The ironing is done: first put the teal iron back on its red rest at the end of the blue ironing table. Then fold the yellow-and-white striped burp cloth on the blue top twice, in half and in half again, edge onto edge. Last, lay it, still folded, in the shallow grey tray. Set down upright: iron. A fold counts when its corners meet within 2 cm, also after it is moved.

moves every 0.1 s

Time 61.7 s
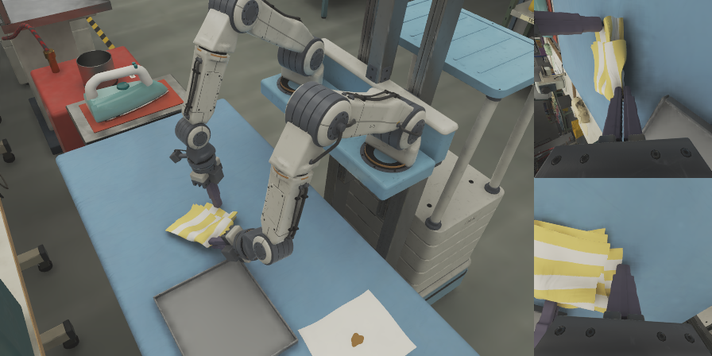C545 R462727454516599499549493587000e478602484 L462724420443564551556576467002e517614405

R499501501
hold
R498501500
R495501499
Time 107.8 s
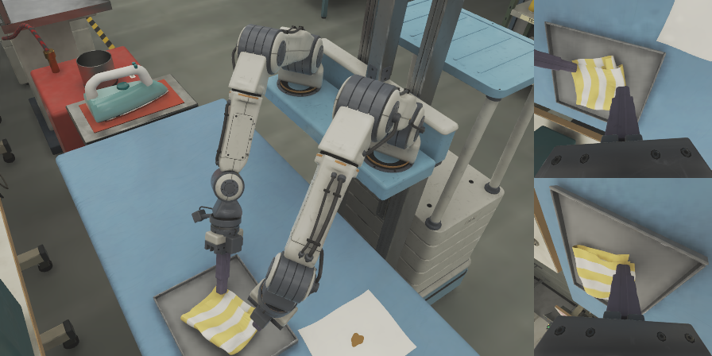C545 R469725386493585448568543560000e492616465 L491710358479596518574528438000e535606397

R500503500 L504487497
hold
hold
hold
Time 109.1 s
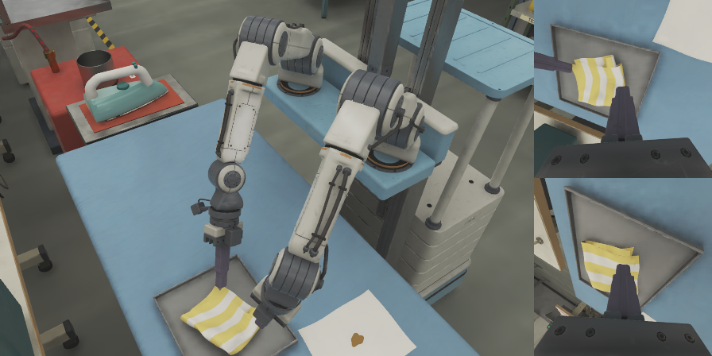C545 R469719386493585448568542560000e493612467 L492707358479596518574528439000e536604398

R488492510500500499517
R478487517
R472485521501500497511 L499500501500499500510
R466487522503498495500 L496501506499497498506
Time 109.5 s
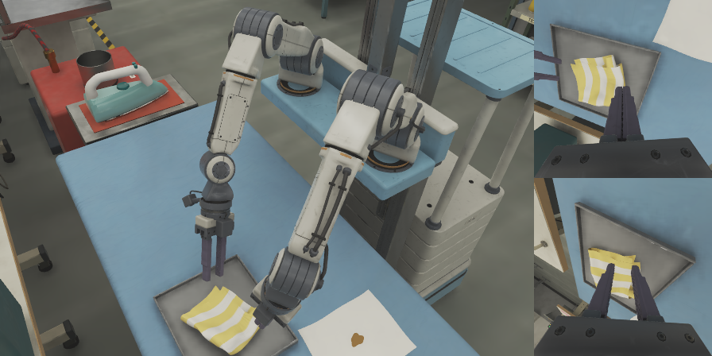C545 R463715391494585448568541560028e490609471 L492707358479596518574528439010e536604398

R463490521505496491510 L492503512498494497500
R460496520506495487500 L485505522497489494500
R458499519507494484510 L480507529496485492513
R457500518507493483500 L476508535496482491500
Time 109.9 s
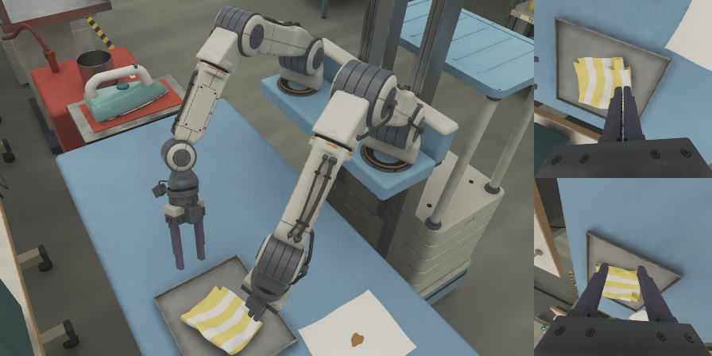C545 R450713398508588454570528566048e479612475 L488709364483598513582521447003e532602403

R457500517508492483508 L475508537496481491519
R462500516507493485500 L477507536496481491500
R466500515507494486504 L478507534496482491504
R472500513505495488500 L478508532496483492500
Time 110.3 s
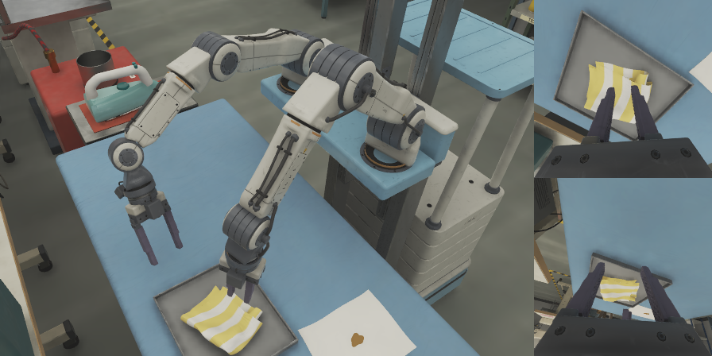C545 R436713403529588463567509574060e465629476 L479711376492600505593509465026e525600411

R477500509504496490500 L479510531496484492500
R485500507502497494500 L480514528497487494500
R493499504501498497500 L483518522498491496500
L487522515
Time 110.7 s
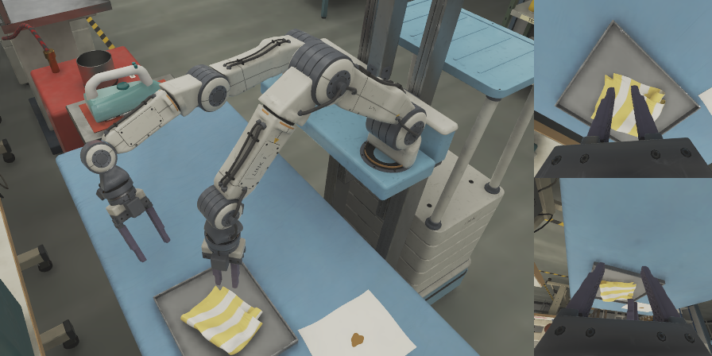C545 R430713406538587468565500576060e459649476 L472716386500600500598500481026e517603417

L489522511
L492517507
hold
L498503501
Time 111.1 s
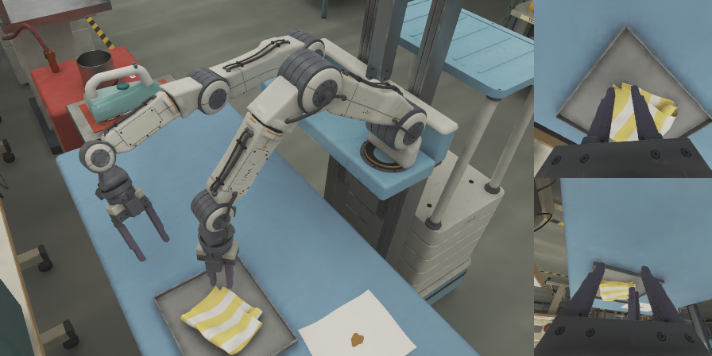C545 R430713407539587468564500577060e459650476 L469722389500600500598500482026e513607418

hold
hold
L500504500
L501508500
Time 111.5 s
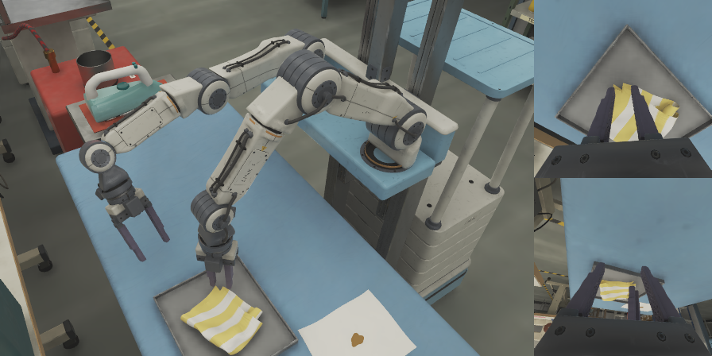C545 R430713406538587468564500577060e459650476 L469723389500600500598500482026e513607417

L501511500
L500510500500501500500
L500507500
hold
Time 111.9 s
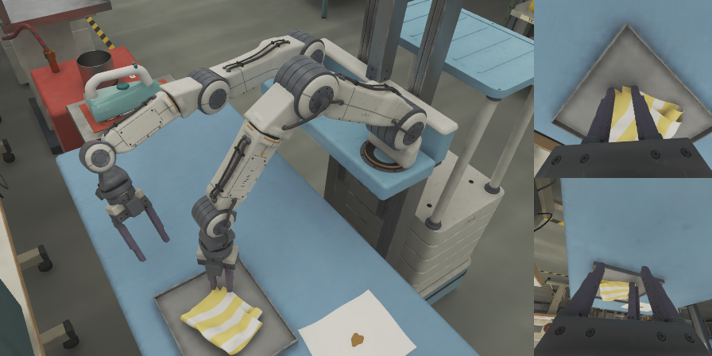C545 R430713406538587468564500577060e459650476 L469726389500600500598500481026e512609417

L500501500
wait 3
L500501501
L500502501
L500504500500500499500
L500504499501500499497
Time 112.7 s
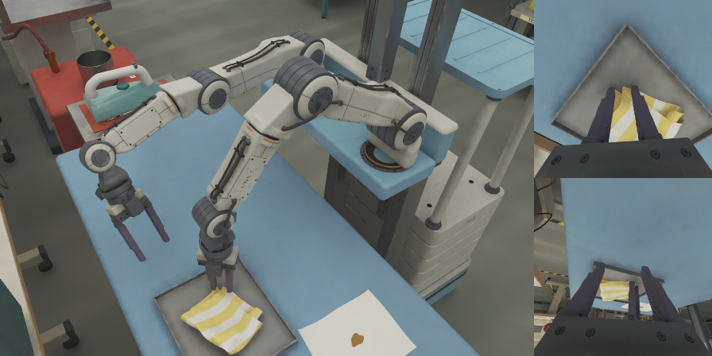C545 R430713406538587468564500577060e459650476 L469727389500600500598500481026e511609417

L499504500
L498504500500500500493
hold
L498503501500500500497
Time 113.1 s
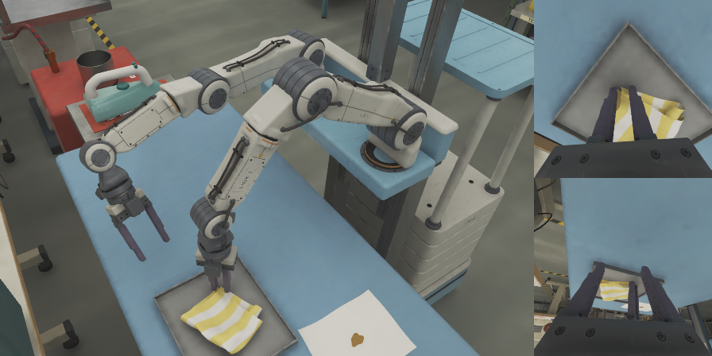C545 R430713406538587468564500577060e459650476 L469727389500600500598500481019e511610416

hold
L498503501501500500497
L498503501
L498503501
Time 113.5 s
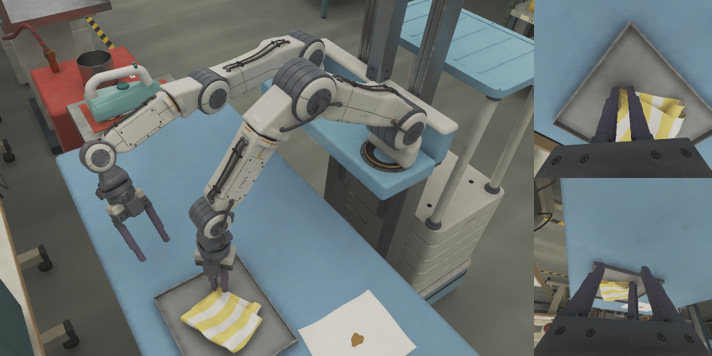C545 R430713406538587468564500577060e459650476 L468727389500600500598500481014e511610416

hold
hold
hold
L500496500
L500490500500500500503
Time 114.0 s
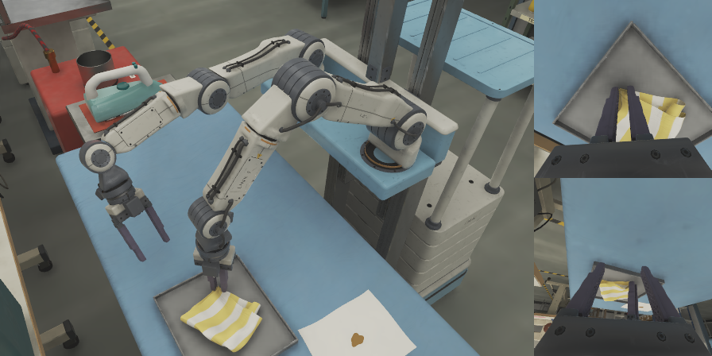C545 R430713406538587468564500577060e459650476 L468726389500600501598500481014e511610417

L500483500
L500479500500500500538
L500479500
L500480500
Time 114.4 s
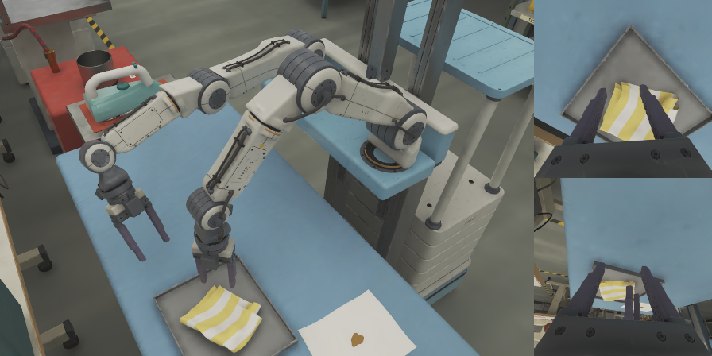C545 R430713406538587468564500577060e459650476 L468719389500600500598500481055e513607418

L500486500
hold
hold
hold
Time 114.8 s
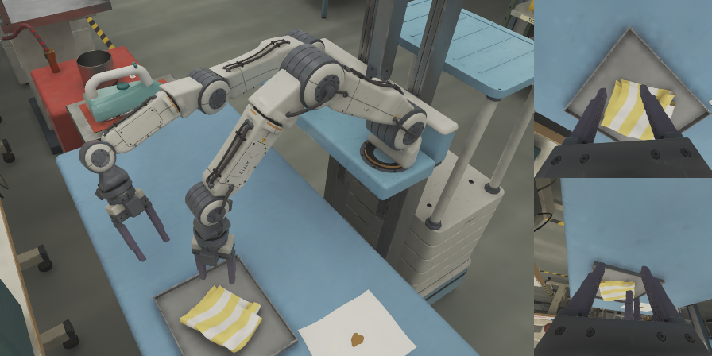C545 R430713406538587468564500577060e459650476 L468717389500600501598500481055e514605419

R500494504500500500503 L502492502500500500506
R500487509500500500508 L505482503500500500513
R501479516 L509471506
R502475522501500501500 L512465507
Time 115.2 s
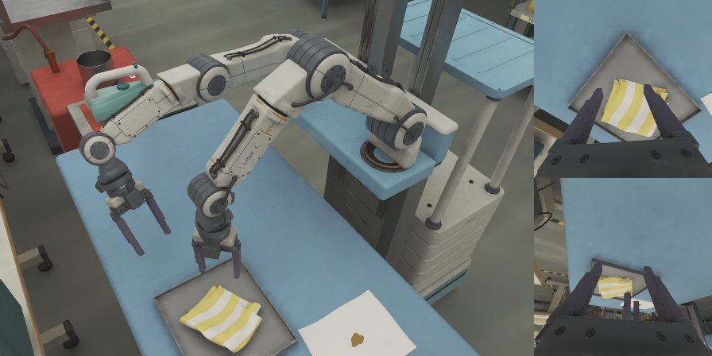C545 R430709410539586468564500577068e459642478 L470710390500600500598500481068e517601420

R503473529502500503500 L518463510
R505472535503500504500 L524462512
R507473541504500505500 L530464514
R507475544506500506503 L532466515500500500503
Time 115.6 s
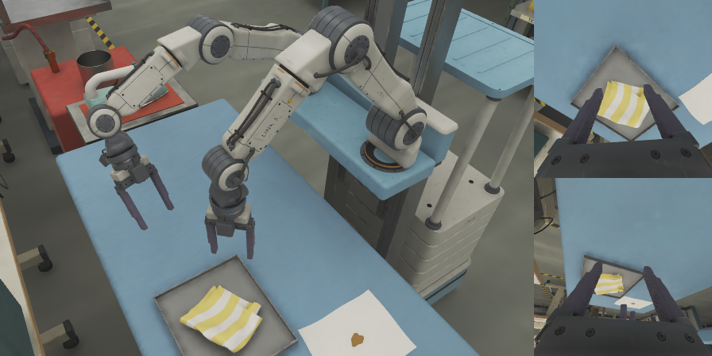C545 R432699422534589471565500576068e463620484 L478698394500600500598500481068e526591426

R507476545506500507500 L533468516
R507477544506499507500 L533470515
R506480537505499505500 L528474513500500499500
R505485528504500504503 L521480510
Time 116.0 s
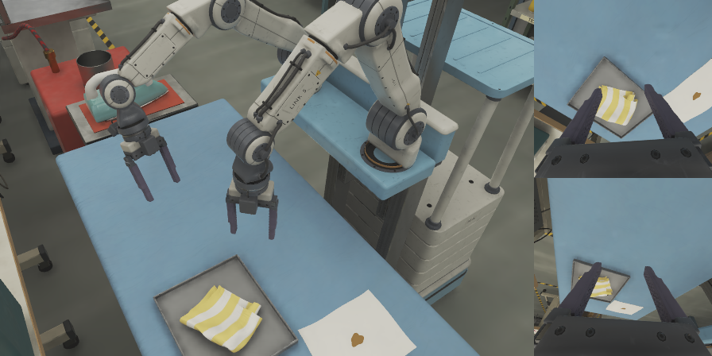C545 R434691436527593476564501577071e469604492 L489688399500600500598500481071e537582432

R503492516 L512489506
hold
R500499502
hold
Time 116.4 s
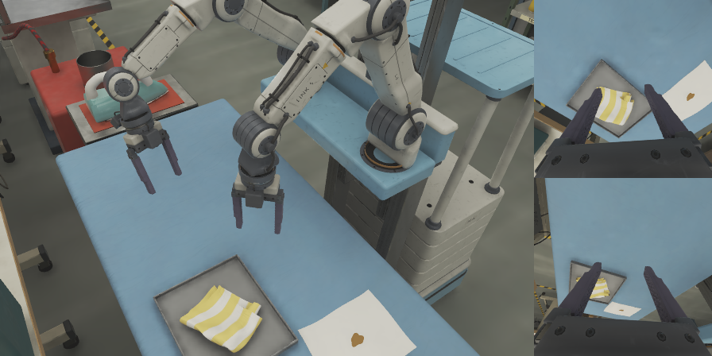C545 R435690439526594478564500576071e471600494 L491686400501600500598499481071e540580434

hold
hold
hold
hold
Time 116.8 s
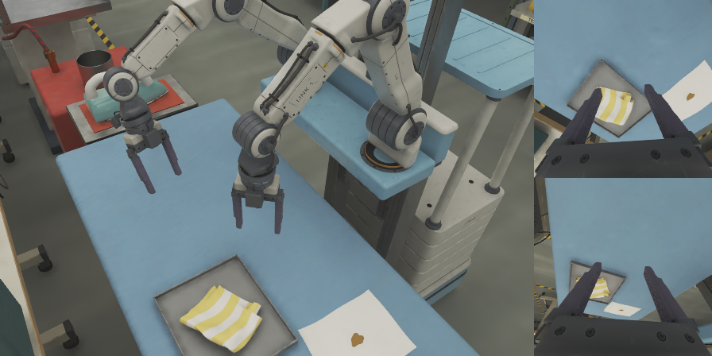C545 R435690439526594478564500576071e471600494 L491686400501600500598499481071e540580434

hold
hold
hold
hold
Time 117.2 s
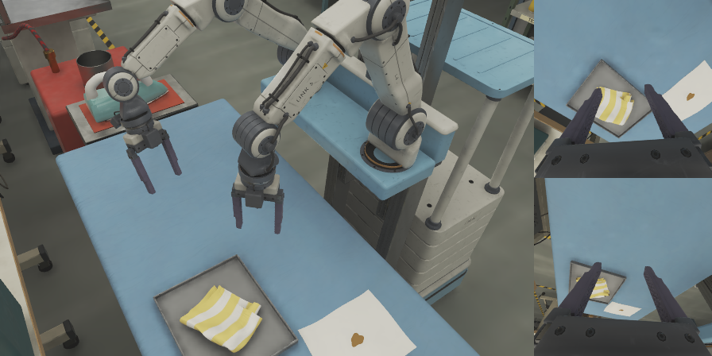C545 R435690439526594478564500577071e471600494 L491686400501600500598499481071e540580434

done
